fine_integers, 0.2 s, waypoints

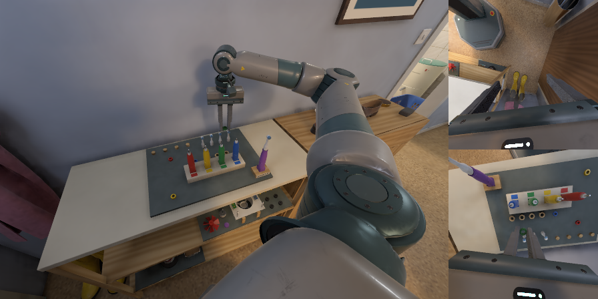R 522 -458 168, 1 -1 -100, 63 77 0, 20. L 470 479 257, 0 0 -100, 0 100 0, 128. Base. Head -44 44. Camera 113 -57 594, 51 -50 -70, -70 -72 0
52199,-45830,16837,10495,29469,-103,1998,47039,47892,25675,9,-31392,8,12800,0,0,0,-7696,7690

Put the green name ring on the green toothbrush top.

48801,-41175,18536,10556,29567,-26,0,47030,47883,25683,10,-31408,12,12800,-5,-6,3,-7694,7689
